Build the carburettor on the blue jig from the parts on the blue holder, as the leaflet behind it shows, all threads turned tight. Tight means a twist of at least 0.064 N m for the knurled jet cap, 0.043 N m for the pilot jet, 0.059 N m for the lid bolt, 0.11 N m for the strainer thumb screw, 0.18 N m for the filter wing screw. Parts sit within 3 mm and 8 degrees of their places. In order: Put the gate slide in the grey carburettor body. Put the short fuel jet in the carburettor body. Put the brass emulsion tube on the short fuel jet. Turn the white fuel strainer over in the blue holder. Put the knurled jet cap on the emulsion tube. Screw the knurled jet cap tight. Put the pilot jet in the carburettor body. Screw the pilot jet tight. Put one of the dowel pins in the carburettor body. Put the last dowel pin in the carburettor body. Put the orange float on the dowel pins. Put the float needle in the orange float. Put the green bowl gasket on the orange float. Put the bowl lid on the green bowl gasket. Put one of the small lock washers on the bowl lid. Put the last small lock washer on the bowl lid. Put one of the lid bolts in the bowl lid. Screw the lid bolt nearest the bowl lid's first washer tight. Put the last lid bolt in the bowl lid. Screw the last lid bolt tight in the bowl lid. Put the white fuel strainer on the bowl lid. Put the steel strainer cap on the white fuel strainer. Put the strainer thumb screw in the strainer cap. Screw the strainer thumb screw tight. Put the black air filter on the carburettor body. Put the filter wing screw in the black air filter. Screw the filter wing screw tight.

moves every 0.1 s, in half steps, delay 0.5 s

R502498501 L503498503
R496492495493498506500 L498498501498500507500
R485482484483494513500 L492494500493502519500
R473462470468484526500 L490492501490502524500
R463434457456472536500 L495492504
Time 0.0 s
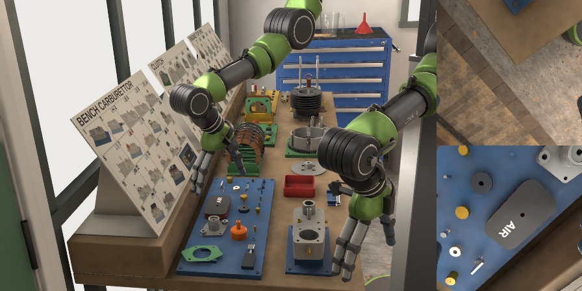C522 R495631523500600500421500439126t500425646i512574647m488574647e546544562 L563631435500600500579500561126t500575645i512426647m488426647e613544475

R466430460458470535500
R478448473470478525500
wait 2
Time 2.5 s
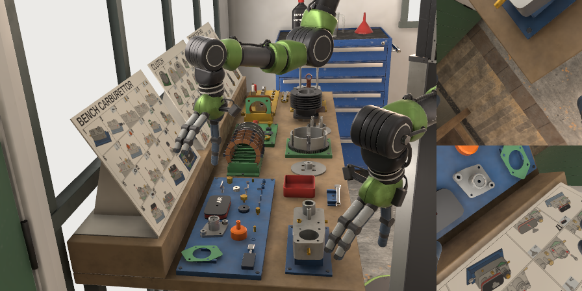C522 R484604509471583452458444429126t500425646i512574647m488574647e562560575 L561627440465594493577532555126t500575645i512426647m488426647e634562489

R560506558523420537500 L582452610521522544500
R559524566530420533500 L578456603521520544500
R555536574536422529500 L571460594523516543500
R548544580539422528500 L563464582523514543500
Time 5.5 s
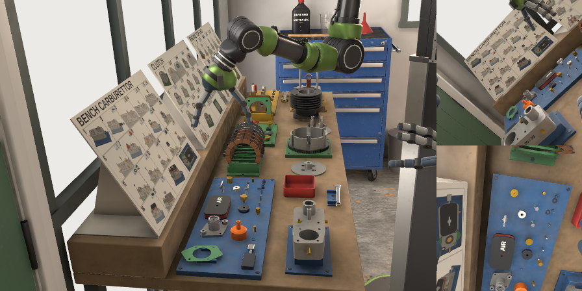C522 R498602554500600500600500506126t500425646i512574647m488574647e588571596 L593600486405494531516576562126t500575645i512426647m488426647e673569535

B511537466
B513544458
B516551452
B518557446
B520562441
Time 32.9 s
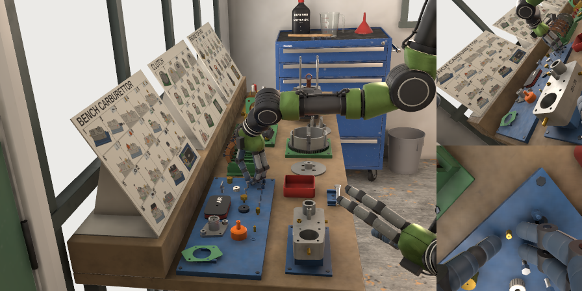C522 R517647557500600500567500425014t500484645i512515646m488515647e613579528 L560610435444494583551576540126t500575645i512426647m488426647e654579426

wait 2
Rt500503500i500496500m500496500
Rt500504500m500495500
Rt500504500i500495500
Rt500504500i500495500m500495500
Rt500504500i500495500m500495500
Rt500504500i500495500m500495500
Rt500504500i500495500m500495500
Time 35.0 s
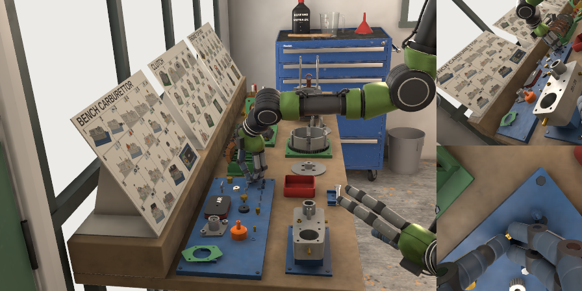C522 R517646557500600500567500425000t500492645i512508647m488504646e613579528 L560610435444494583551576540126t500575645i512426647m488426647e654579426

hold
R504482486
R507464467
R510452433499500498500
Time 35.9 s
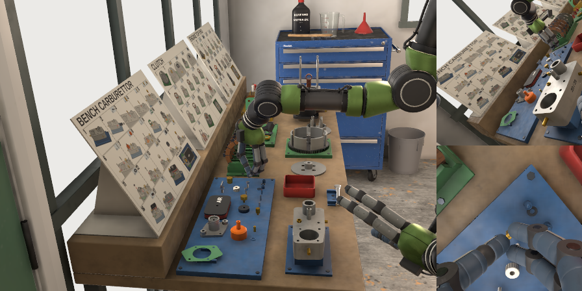C522 R517640554500600500567500425000t500492645i512508647m488504646e614579528 L560610435444494583551576540126t500575645i512426647m488426647e654579426

R524476360499500496500
R524480360499500496500
R526482361
R528484361499500496500
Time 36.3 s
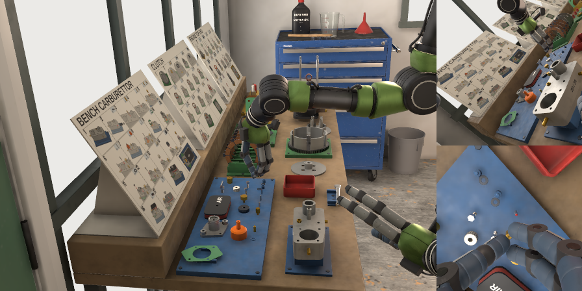C522 R519633536501600500567500425000t500492645i512508647m488504646e617579525 L560610435444494583551576540126t500575645i512426647m488426647e654579426

R531486362
R535488361497500497500t500502499i500495498
R540490364
R548494372
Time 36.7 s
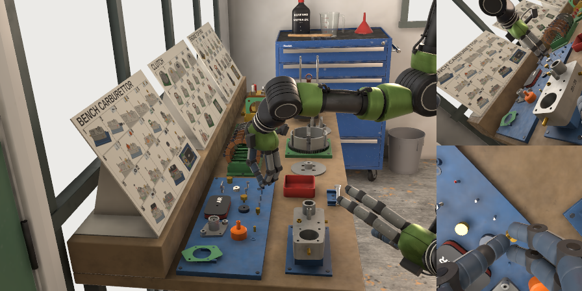C522 R523629514502600500566499425000t500492645i512508647m488504646e617580521 L560610435444494583551576540126t500575645i512426647m488426647e654579426

R552498398
R550502429
R537504462499500498500
R522502483
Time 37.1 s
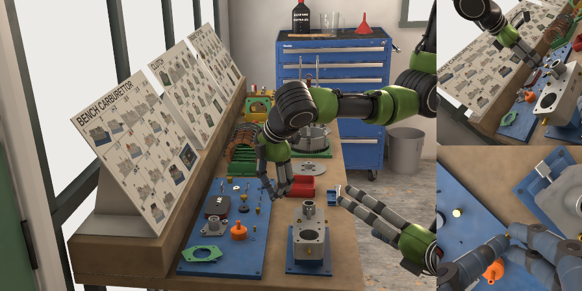C522 R527627493504600500566498425000t500492645i512508647m488504646e616579516 L560610435444494583551576540126t500575645i512426647m488426647e654579426

hold
hold
hold
hold
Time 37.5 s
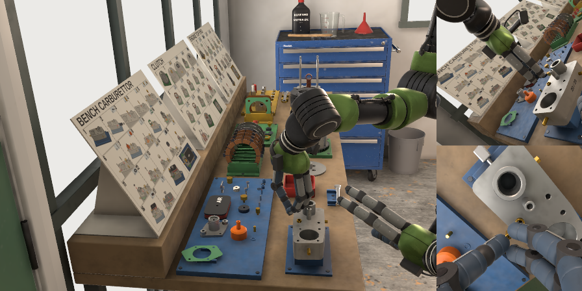C522 R535627477504600500566497425000t500492645i512507647m488504646e616578512 L560610435444494583551576540126t500575645i512426647m488426647e654579426

R502508501
R502516501
R503522503
R502520501
R502516501
R502512501
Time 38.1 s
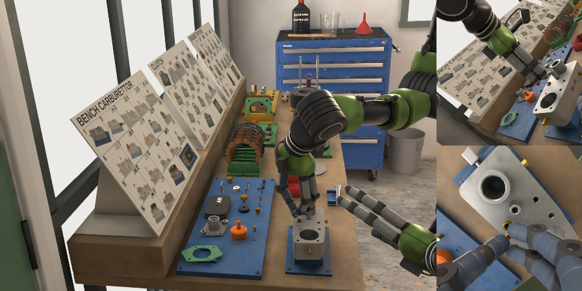C522 R537628476505600500566496425000t500492645i512507647m488504646e616578512 L560610435444494583551576540126t500575645i512426647m488426647e654579426

hold
hold
hold
hold
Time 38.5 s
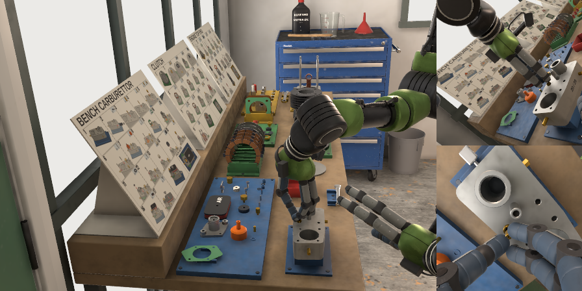C522 R537630476505600499566496425000t500492645i512507647m488504646e617579512 L560610435444494583551576540126t500575645i512426647m488426647e654579426

hold
hold
hold
R501500502
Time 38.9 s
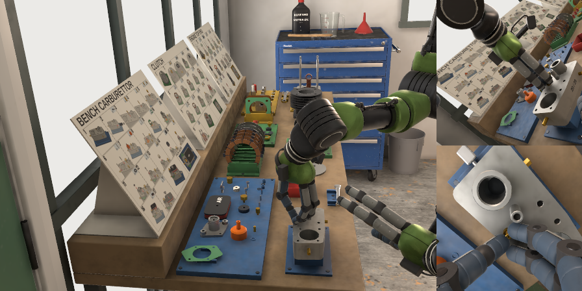C522 R537632476505600499566496425000t500492645i512507647m488504646e617579512 L560610435444494583551576540126t500575645i512426647m488426647e654579426

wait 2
Rt500501500i500498499
Rt500499500i500500501
Rt500498500i500502500m500502500
Rt500497500i500503500m500503500
Rt500496500i500504499m500505500
Rt500494500i500507500m500508501
R502498501t500496500i500506500m500507501
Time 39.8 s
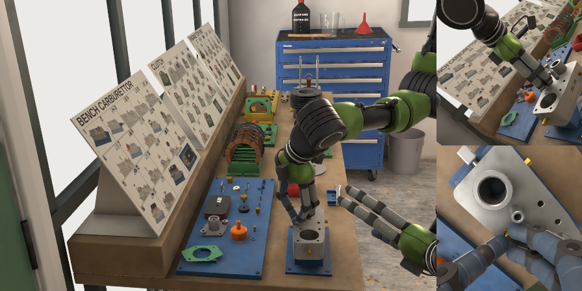C522 R537632476505600499566496425000t500492645i512507647m488504646e617579512 L560610435444494583551576540126t500575645i512426647m488426647e654579426

Ri500503500m500506501
hold
hold
R502496501m500501500
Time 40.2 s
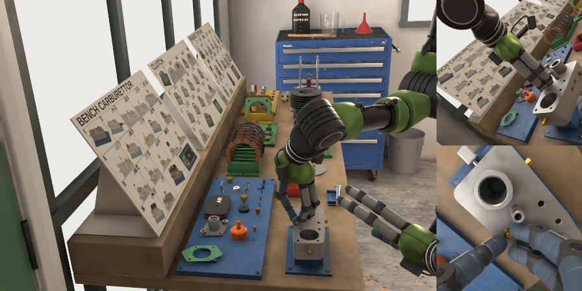C522 R537632476505600499566496425002t500489646i512510647m488506645e617579512 L560610435444494583551576540126t500575645i512426647m488426647e654579426

R502490501
R493482506498498501500t500499500m500501500
R480478516496496501500
R456486534493492504500
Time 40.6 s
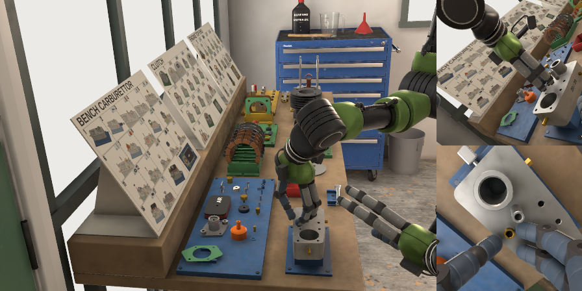C522 R537632476505600499566496425012t500485646i512515647m488514647e617579512 L560610435444494583551576540126t500575645i512426647m488426647e654579426

R430504552489486505500
R411526565485482506500
R402544570484480509500
R411552565486484508500
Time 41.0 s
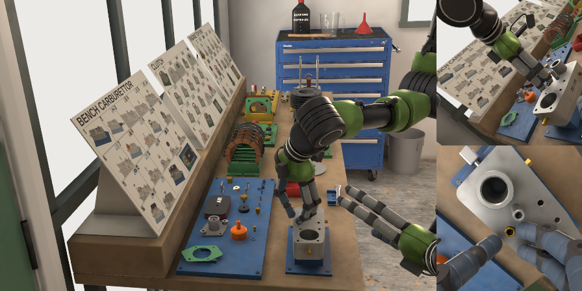C522 R536631476505600499567496426013t500484646i512515647m488514647e617579512 L560610435444494583551576540126t500575645i512426647m488426647e654579426

R430552554490490507500
R454538536
R476524519
hold
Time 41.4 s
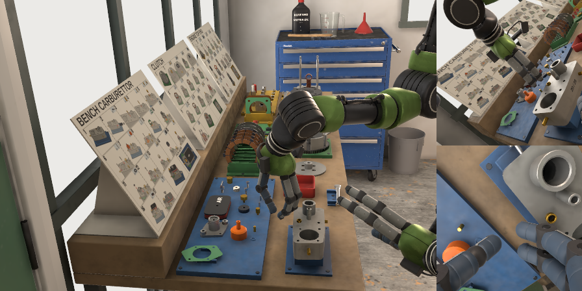C522 R525632483503600493572493431014t500484646i512515647m488515647e614578513 L560610435444494583551576540126t500575645i512426647m488426647e654579426

hold
hold
hold
R502510501500498500500
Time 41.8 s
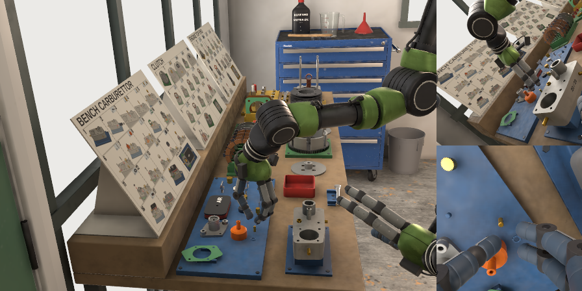C522 R514639491501599488576491436014t500484646i512515647m488515647e609577515 L560610435444494583551576540126t500575645i512426647m488426647e654579426

R502522501
R502530501
R500530500
R502526499
R500518500
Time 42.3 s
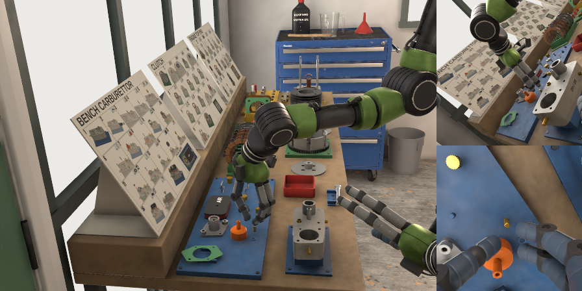C522 R513640492500599488576492436014t500484646i512515647m488515647e608577515 L560610435444494583551576540126t500575645i512426647m488426647e654579426

R502512501
hold
hold
Rt500504500i500495500m500496500
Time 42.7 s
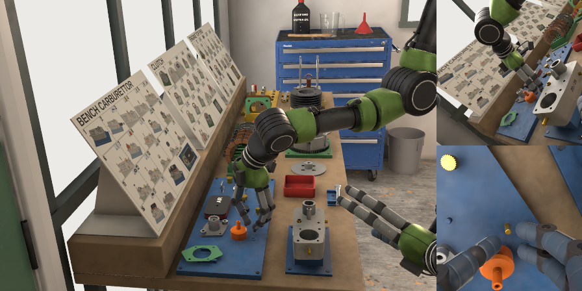C522 R513644492501599488577492436014t500484646i512515647m488515647e608577515 L560610435444494583551576540126t500575645i512426647m488426647e654579426

Rt500505500i500494500m500495500
Rt500505500i500494500m500495500
Rt500505500i500494500m500495500
Rt500505500i500494500m500495500
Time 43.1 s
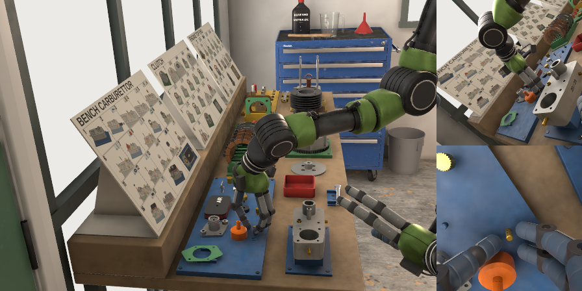C522 R513647492501599488577492436014t500484646i512515647m488515647e607577515 L560610435444494583551576540126t500575645i512426647m488426647e654579426

Rt500505500m500495500
Rt500501499i500497498m500499499
Rt500502498i500496498m500499499
R502498499
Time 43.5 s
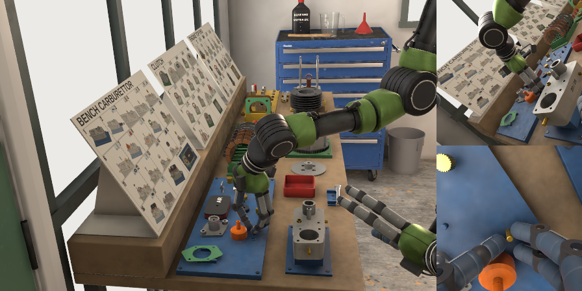C522 R513647492500599488577492436004t500489645i512509647m488510647e607577515 L560610435444494583551576540126t500575645i512426647m488426647e654579426

R500492500t500505499i500494499m500498500
R502486499i500494498
R502476499
R502470501
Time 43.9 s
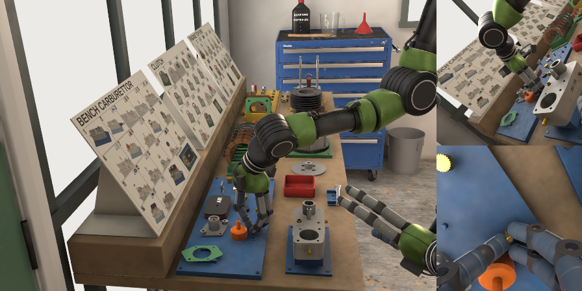C522 R513647492501599488577492436000t500491646i512507647m488506646e607577515 L560610435444494583551576540126t500575645i512426647m488426647e654579426

R502474501
hold
hold
hold
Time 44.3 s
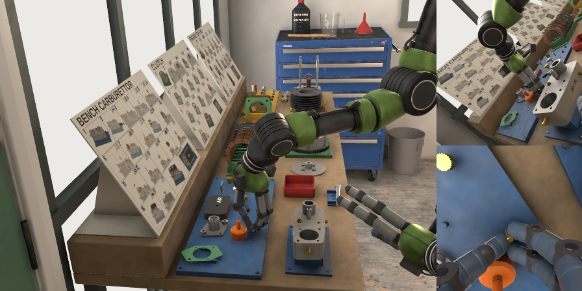C522 R513645491500599488577492436000t500492646i512507648m488505646e608577515 L560610435444494583551576540126t500575645i512426647m488426647e654579426

hold
R516482491500504500500
R532466480499508498500
R558446462498514494500
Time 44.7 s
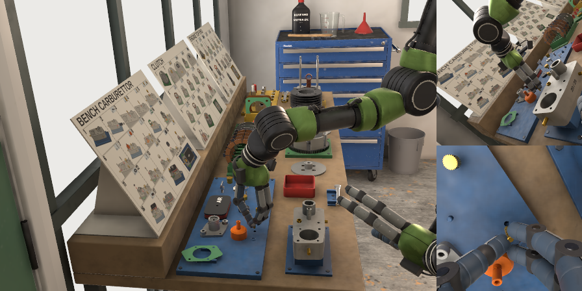C522 R513642492500599488577492436000t500492646i512507648m488505646e608577515 L560610435444494583551576540126t500575645i512426647m488426647e654579426

R577434449497520490500
R593430440497526488500
R596430437496528487500
R588446443497524488500
R570464455497516490500
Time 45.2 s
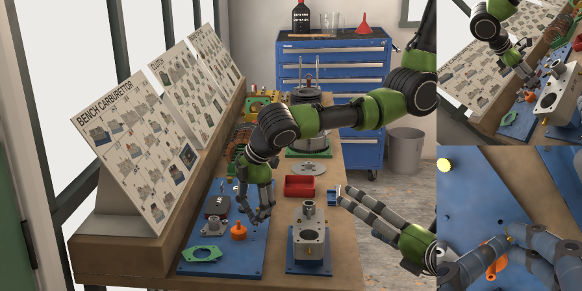C522 R516639490501599488575491435000t500492646i512507648m488505646e609577515 L560610435444494583551576540126t500575645i512426647m488426647e654579426

R546482472
hold
hold
hold
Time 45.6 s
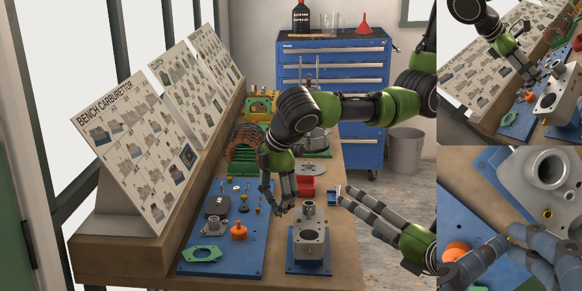C522 R529629481504599486565487425000t500492646i512507648m488505646e615579515 L560610435444494583551576540126t500575645i512426647m488426647e654579426

hold
R502504499501500502500
R504512501
R504514501501500504500
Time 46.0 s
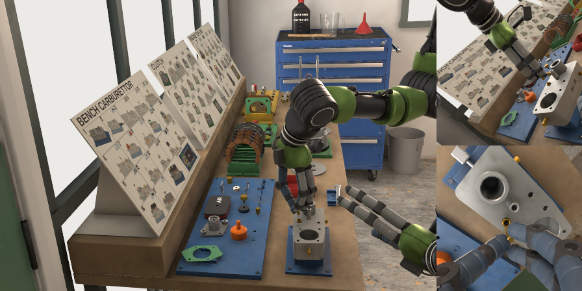C522 R536626476506599485561484422000t500492646i512507648m488505646e618579514 L560610435444494583551576540126t500575645i512426647m488426647e654579426

R502512501
R502508499
hold
hold
R502500501
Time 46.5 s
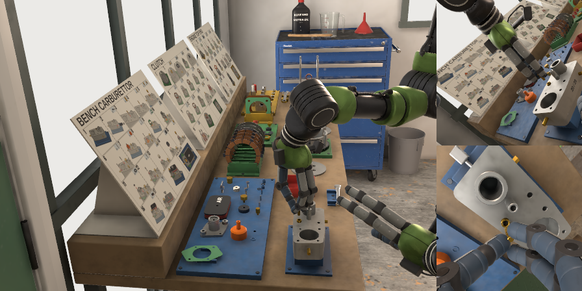C522 R536626476506599485561484422000t500492646i512507648m488505646e618579514 L560610435444494583551576540126t500575645i512426647m488426647e654579426

hold
hold
R502500501498500501500
hold
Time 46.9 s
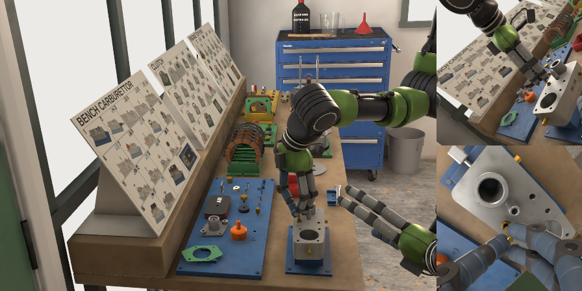C522 R537628476505599485561485422000t500492646i512507648m488505646e618579515 L560610435444494583551576540126t500575645i512426647m488426647e654579426

R502502501
R502504501498500501500
R502508501
R502510501
R502508501
hold
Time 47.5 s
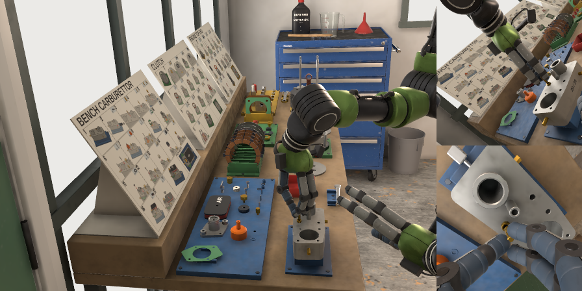C522 R537628476505599485561485422000t500492646i512507648m488505646e619579515 L560610435444494583551576540126t500575645i512426647m488426647e654579425

hold
hold
R502504501
R502508501
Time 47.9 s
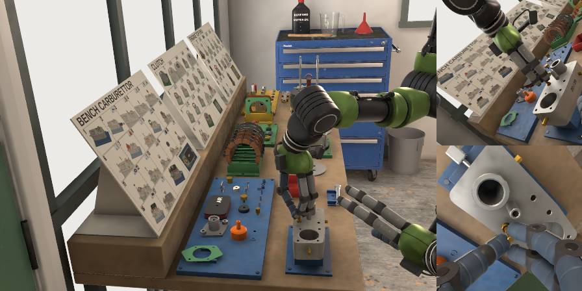C522 R537629476505599484561484422000t500492646i512507648m488505646e619579515 L560610435444494583551576540126t500575645i512426647m488426647e654579425

hold
R500506500t500502499i500495498
Rt500501500i500498500
Rt500499500i500501500m500501500
Rt500498500i500502500m500503500
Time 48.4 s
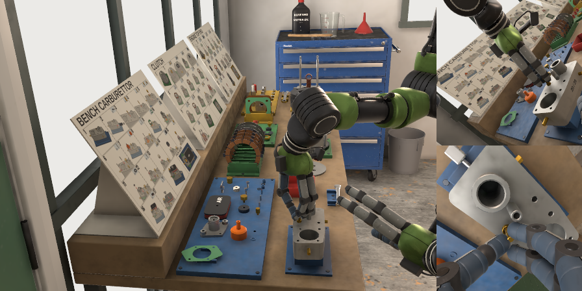C522 R537630476505599484561484422000t500492646i512507648m488505646e619579515 L560610435444494583551576540126t500575645i512426647m488426647e654579426

Rt500496500i500503499m500504500
R502498501t500495499i500504499m500505500
Rt500493499i500507499m500508500
Rt500495500
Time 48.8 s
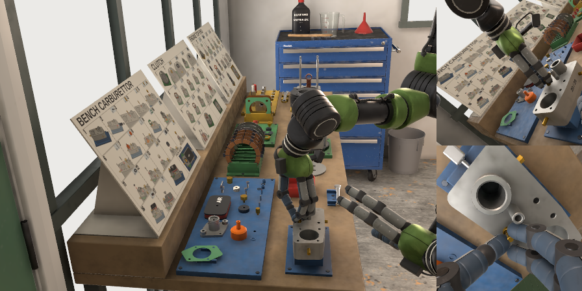C522 R537631476505599484561484422000t500492646i512507648m488505646e619579515 L560610435444494583551576540126t500575645i512426647m488426647e654579426

Ri500504499
Ri500501500m500503501
hold
R502492501
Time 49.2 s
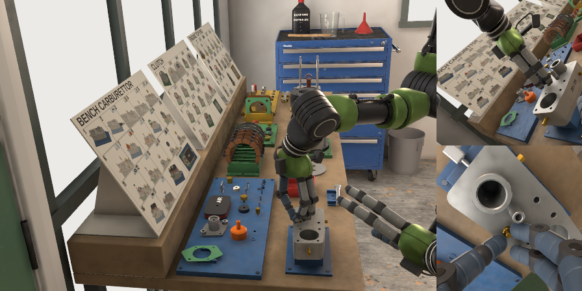C522 R536631476505599484561484422003t500489646i512510647m488508646e619579515 L560610435444494583551576540126t500575645i512426647m488426647e654579426

R499486502t500496500i500504500m500504500
R484480509500502500500t500495500i500505500m500505500
R467478522500506500500m500505500
R451482547502518499500
R443490575506530498500
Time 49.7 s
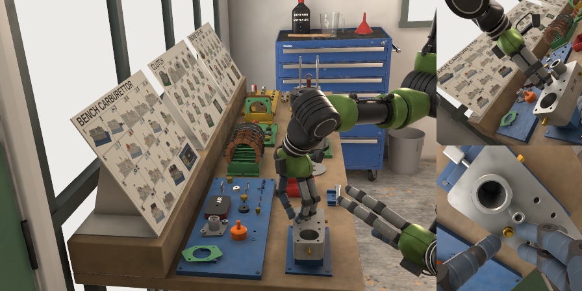C522 R537631476505599484561484422014t500484646i512515647m488515647e619579515 L560610435444494583551576540126t500575645i512426647m488426647e654579425

R445498591508538498500
R451504597508542498500
R459506597508546500500
R465508595508546500500
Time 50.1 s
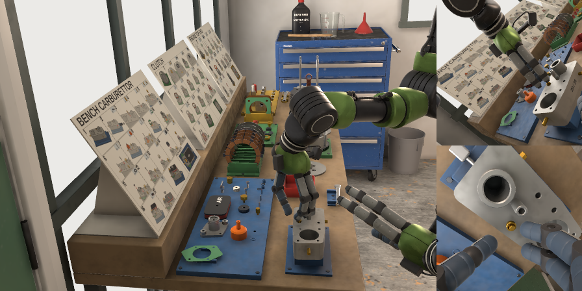C522 R535629477505599484561484422023t500479646i512519647m488519647e618579515 L560610435444494583551576540126t500575645i512426647m488426647e654579426

R467510593510546499500
R469512594510546499500
R469514594510546499500
R470514596508548500500
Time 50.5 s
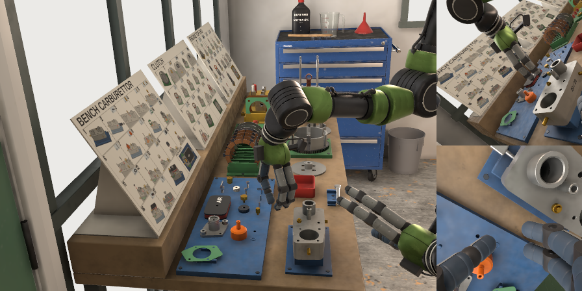C522 R526628489503599486546486412025t500479646i512520647m488520647e612578515 L560610435444494583551576540126t500575645i512426647m488426647e654579426

R470516598508548498500
R471516600508548498500
R472518604510546497500
R470520606510546499500
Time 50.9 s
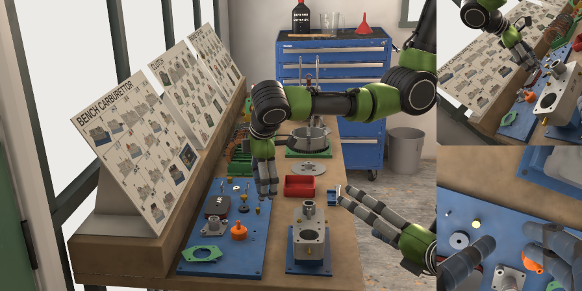C522 R520630504501599490523490403025t500479646i512520647m488520647e606576516 L560610435444494583551576540126t500575645i512426647m488426647e654579426

R468524613510542499500
R469528617508538500500
R476528603506528500500
R482524580
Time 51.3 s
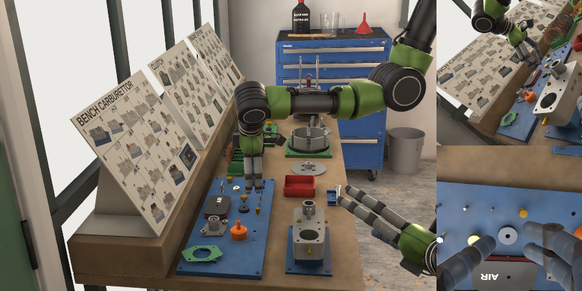C522 R515633519500600494497494400025t500479646i512520647m488520647e600574519 L560610435444494583551576540126t500575645i512426647m488426647e654579426

R490516551
hold
R500500508500500500500
R502498501
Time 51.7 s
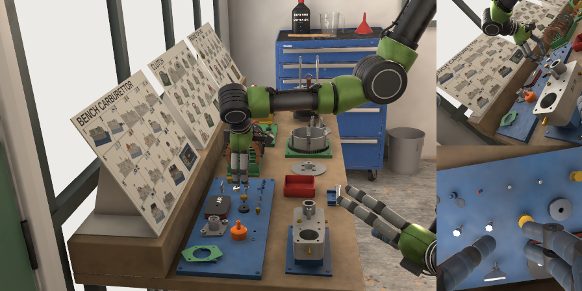C522 R509637536500600499474499403025t500479646i512520647m488520647e591570523 L560610435444494583551576540126t500575645i512426647m488426647e654579426

hold
hold
R501510498
R500522494
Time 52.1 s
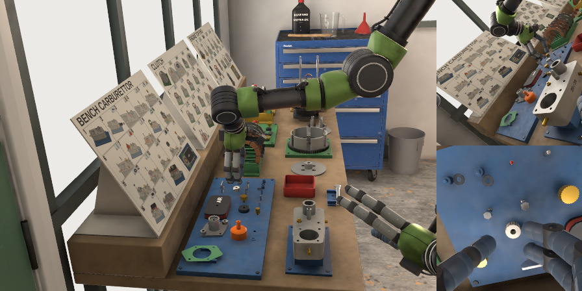C522 R507640547500600500467500406025t500479646i512520647m488520647e586568527 L560610435444494583551576540126t500575645i512426647m488426647e654579426

R502530493
R503532495
R501526498
R502518499
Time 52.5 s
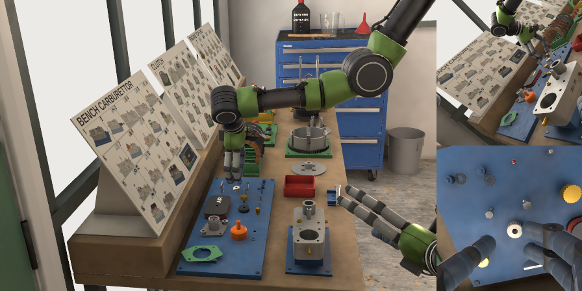C522 R507640547500600500467500406025t500479646i512520647m488520647e586567527 L560610435444494583551576540126t500575645i512426647m488426647e654579426

R502510499
hold
hold
Rt500505500i500495500m500495500
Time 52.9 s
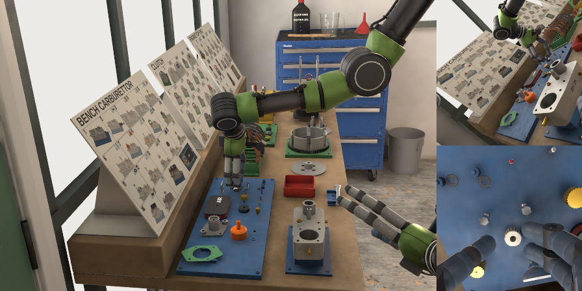C522 R507645546500600500467500406025t500479646i512520647m488520647e585567526 L560610435444494583551576540126t500575645i512426647m488426647e654579426

Rt500506500i500494500m500494500
hold
Rt500506500i500494500m500494500
Rt500506500i500494500m500494500
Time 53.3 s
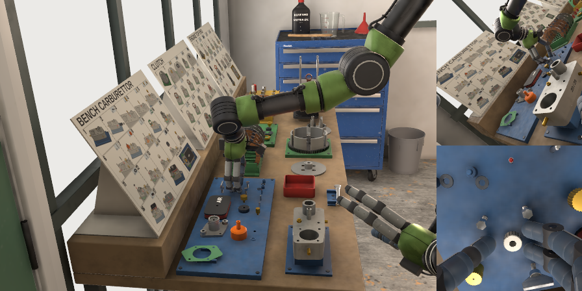C522 R507646546500600500467500406025t500479646i512520647m488520647e584566526 L560610435444494583551576540126t500575645i512426647m488426647e654579426

Rt500506500i500494500m500494500
Rt500500499i500494499m500499499
Ri500494500
Rt500505498i500498499m500495498
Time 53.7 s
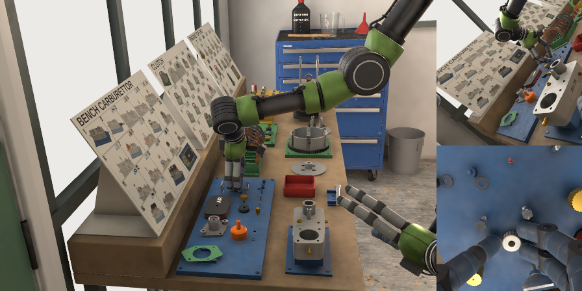C522 R507647546500600500467500406014t500484646i512515647m488515647e584566526 L560610435444494583551576540126t500575645i512426647m488426647e654579426

Rt500510497i500498498m500493498
Rt500511497i500498498m500492498
R502492499t500509497i500496498
R502486499i500494498
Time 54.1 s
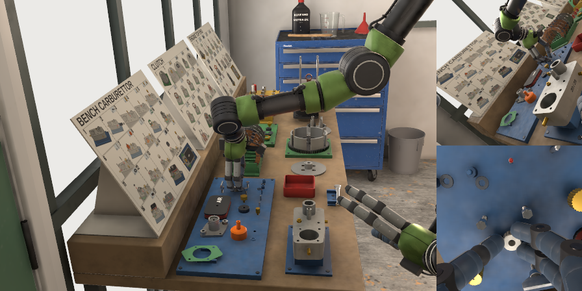C522 R507646546500600500467500406009t500486646i512509647m488514648e584566526 L560610435444494583551576540126t500575645i512426647m488426647e654579426

R502476499m500491497
R502470499
R502474499
hold
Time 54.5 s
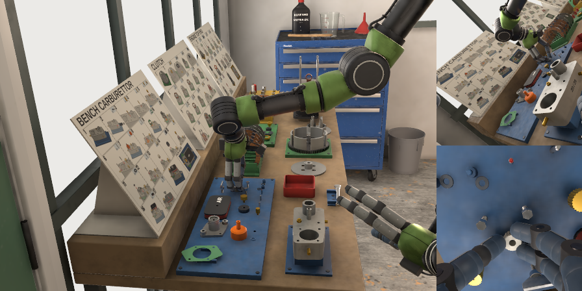C522 R507646546500600500467500406006t500488645i512510647m488513647e584566526 L560610435444494583551576540126t500575645i512426647m488426647e654579426

Rm500495498
Rt500503499i500498499m500498499
Rt500504499i500497499m500497499
hold
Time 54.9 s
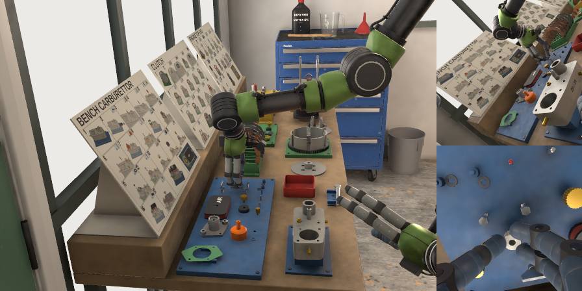C522 R507643546500600500467500406006t500488646i512509647m488513647e585567526 L560610435444494583551576540126t500575645i512426647m488426647e654579426

hold
R502490499t500503498i500496498m500497499
R502484499t500500499i500499499m500499500
R502484499t500492501i500507501m500507501
Rt500485503i500514502m500514502
